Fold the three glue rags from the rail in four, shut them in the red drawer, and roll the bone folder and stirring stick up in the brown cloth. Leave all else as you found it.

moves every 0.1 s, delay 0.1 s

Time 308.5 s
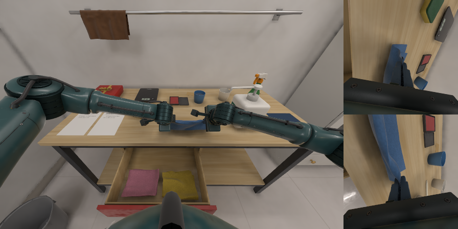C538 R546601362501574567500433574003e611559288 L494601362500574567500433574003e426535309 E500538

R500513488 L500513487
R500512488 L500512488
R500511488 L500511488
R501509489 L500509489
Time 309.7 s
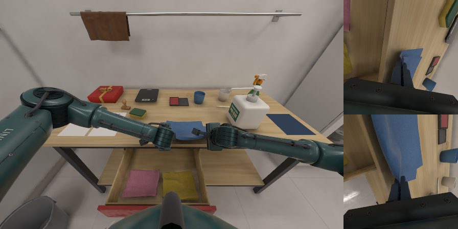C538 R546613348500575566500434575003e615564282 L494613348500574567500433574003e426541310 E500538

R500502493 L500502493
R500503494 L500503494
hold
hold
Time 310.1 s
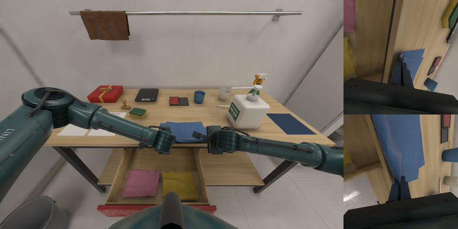C538 R546613346500575567500433575003e615565281 L494613345500574567500433574003e426542310 E500538

hold
R500500500
R500500500501500500520 L500500500500500500520
hold
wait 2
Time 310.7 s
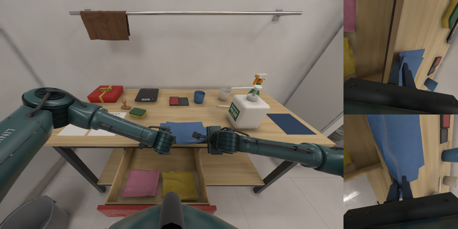C538 R546613346500574567500433574017e615565281 L494613345500574567500433574018e426542310 E500538

hold
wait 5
R500500498 L500500497
R500500494 L500499493
R500500489 L500499489
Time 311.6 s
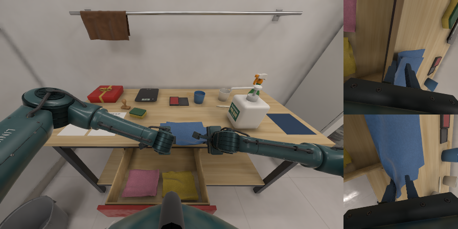C538 R546613345500574567500433574023e616565281 L494613345500574567500433574023e426542310 E500538

R500500486 L500499486
R500500485 L500500485
R500499487 L500500487
R500499490 L500499490
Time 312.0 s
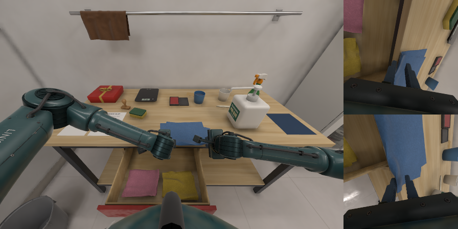C538 R546613339500574567500433574023e617565279 L494613339500574567500433574023e426542310 E500538

R500499492 L500499493
R502498495498500500500 L499497496498500500500
R504495498495499500500 L497495499495500500500
R509488501491499500500 L491488502492500500500
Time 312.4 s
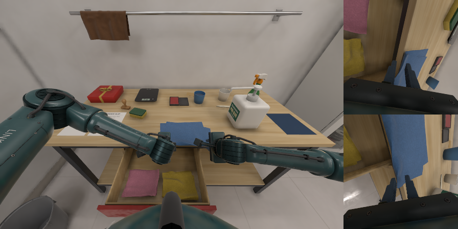C538 R546613336500575566500434575023e618564278 L494612336500576565500435576023e425541309 E500538

R515479503489500500500 L484480505489500500500
R519472505488500499500 L479473508487500500500
R520470507488500499500 L476470511487500500500
R516475508487500500500 L477474513487500500500
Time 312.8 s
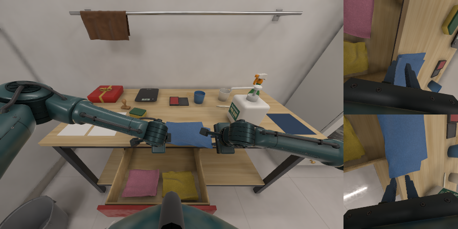C538 R553603338500585553499447585023e621556277 L487603339500585553500447585023e414533305 E500538

R510483509487500500500 L482482514486500500500
R504490511487500500500 L486490517486500500500
R501494513488500500500 L489494521485500499500
R500496516488500500500 L490496525485500499500
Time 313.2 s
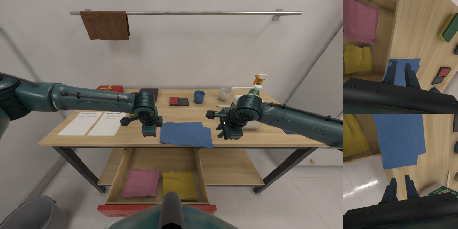C538 R556597342499593537500463593023e618552282 L480596345500594535500465594023e410531303 E500538

R500497518488500499500 L492498529485500500500
R500498518489500499500 L494499529486500501500e521502509
R500499515492500500500e486497515 L496500524489500500500
R500500509495500500500e492495509 L497499516494500500500
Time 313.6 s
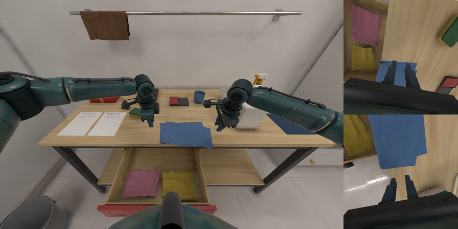C538 R556595349500598521499479598023e612550289 L477595357500599514500486599023e417531306 E500538

R500500504e496498504
Re499500501 L500500502
hold
hold
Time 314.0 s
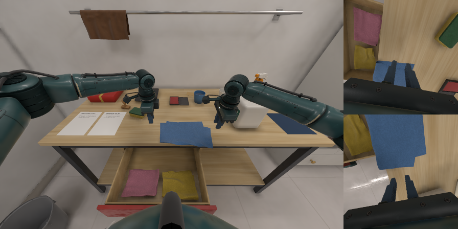C538 R556594351500598518499482598023e611550290 L477594360500599511500489599023e419532307 E500538

hold
R499506505498502500507
R497513511496505500500
R495520518494508501500
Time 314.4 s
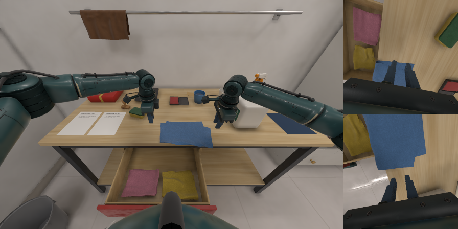C538 R556597353500599515503485599030e609550292 L477594360500599511500489599023e419532307 E500538

R494523521493510501500
R494524520493511501500
R495522516493511500500
R497519510494509500500
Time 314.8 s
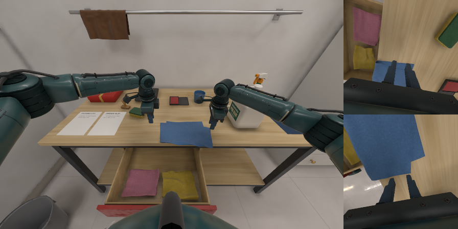C538 R554606361500600504518496598030e599554299 L477594360500599511500489599023e419532307 E500538

R498516505495507501500
R499514501
R500513500
R500511500
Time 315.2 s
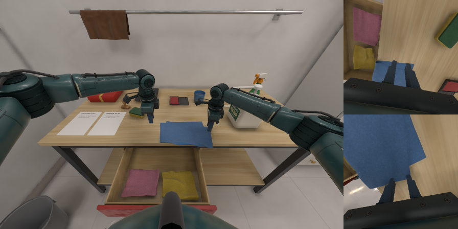C538 R553613362499600500524500597030e596557300 L477594360500599511500489599023e419532307 E500538

R500509500
R500506500
R500504500
hold
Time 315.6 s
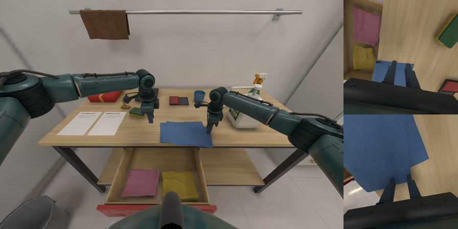C538 R553615362500600500524500597030e596558300 L477594360500599511500489599023e419532307 E500538

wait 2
R500501500
hold
R500502500
R500503500
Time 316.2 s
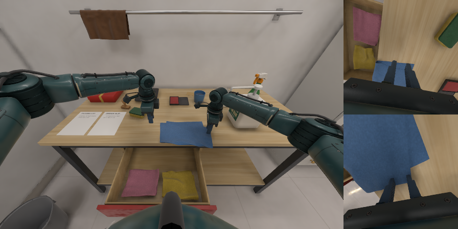C538 R553616362499600500524500597030e595558300 L477594360500599511500489599023e419532307 E500538

hold
R500503500
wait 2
R500503500500501499495
hold
R500503500500500500495
R501502500500500500495
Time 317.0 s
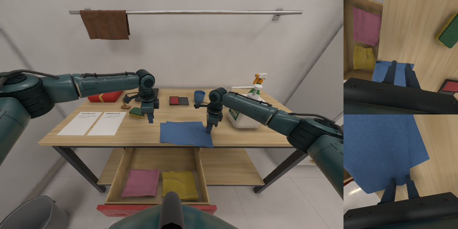C538 R553616362500600500524500597024e595559300 L477594360500599511500489599023e419532307 E500538

hold
R501503500500500500495 L500500500
hold
R501503500500500500495
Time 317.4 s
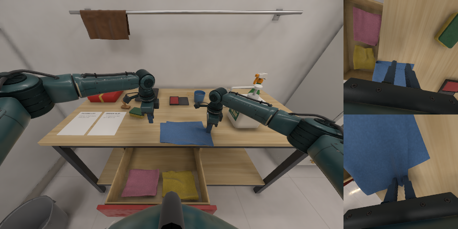C538 R553616362499600500524500597015e595559300 L477594360500599511500489599023e419532307 E500538

hold
R501503500500500499497
hold
R501502501500500499497
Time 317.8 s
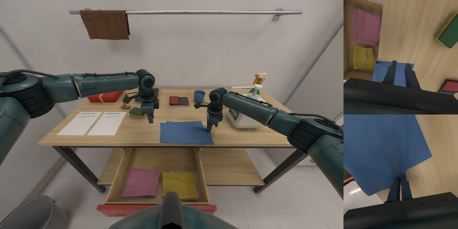C538 R553616362500600500524500597005e595559300 L477594360500599511500489599023e418532307 E500538

hold
R500503500
hold
hold
R501503500500500500505
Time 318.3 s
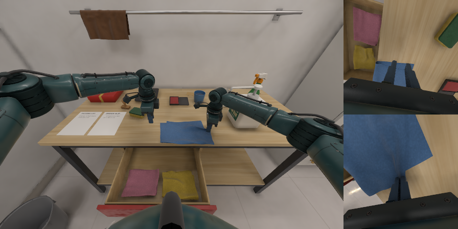C538 R553616362500600500524500597003e595558300 L477594360500599511500489599023e418532307 E500538

hold
hold
hold
R500502500
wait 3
R501500500
R500497500
R500493501
R499490502
R499491503
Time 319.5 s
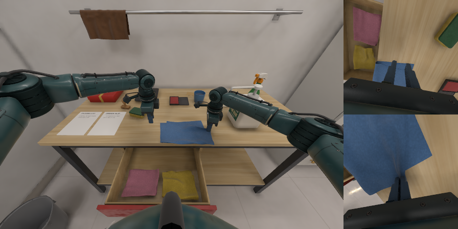C538 R553614362500600500524500597003e595557300 L477594360500599511500489599023e418532307 E500538

R498494503
R497496505500497500500
R496498506501495500500
R495499508501494500500
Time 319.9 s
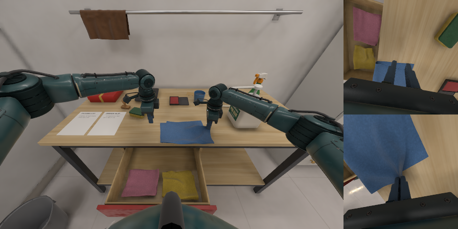C538 R552611364500600500521500598003e593557302 L477594360500599511500489599023e418532307 E500538

R494500509500494500500
R493500511500493500500
R493500511500493500500
R493500511500494500500
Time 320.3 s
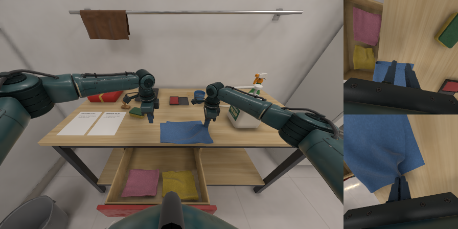C538 R550611368500600500512500599003e588556304 L477594360500599511500489599023e419532307 E500538

R493500510500494500500
R494500510501493500500
R495499509501493500500
R496500506500494500500
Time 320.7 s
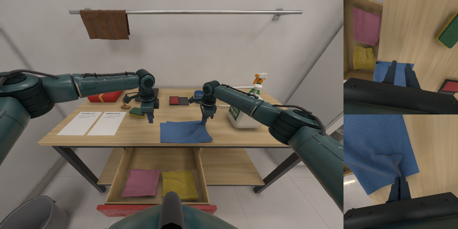C538 R547611372500600500503500600003e582555306 L477594360500599511500489599023e418532307 E500538

R497501503500495500500
R499504502500497500500
R500507501
R500508500
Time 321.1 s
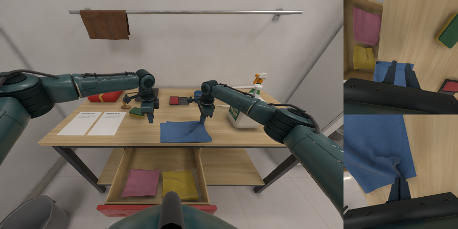C538 R546612374500600500497500600003e580556307 L477594360500599511500489599023e418532307 E500538

R500507500
hold
hold
hold
L502502502500496499508
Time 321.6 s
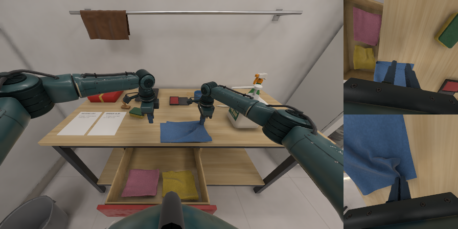C538 R546613374500600500497500600003e580556307 L477594360500599511500489599023e419532307 E500538

L504503504500492499500
R501504499 L506504507501488499500
L508505508502485498500
L509506508502483497500
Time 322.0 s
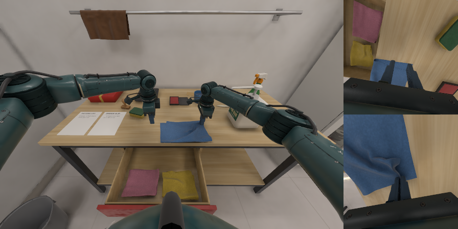C538 R546613374500600500497500600003e581556307 L478595362500599512487488598031e421533308 E500538

R500503500 L509506508502483497500
L510506509502483498500
R500502500 L510506509502483498500
L510506509503483497500
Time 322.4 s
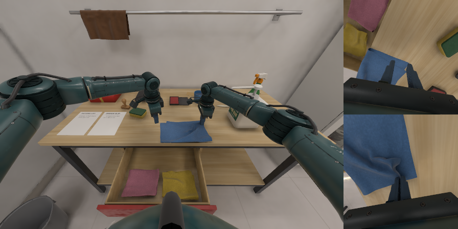C538 R546613374500600500497500600003e580556307 L482598365501599515463487592031e425535309 E500538

R500502500 L510506509503484497500e511501503
L510506509502484497500e513500503
R500501500 L510506509502483497500
L510506509502483497500
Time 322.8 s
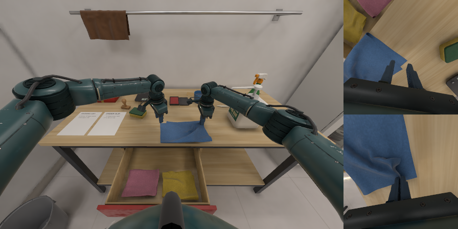C538 R546613374500600500497500600003e580556307 L486600369501598518441486579031e430536310 E500538

L510506509502483497500
R500501500 L512506509501483497500
R500500500 L513506510501483496500
L514506511501484495500
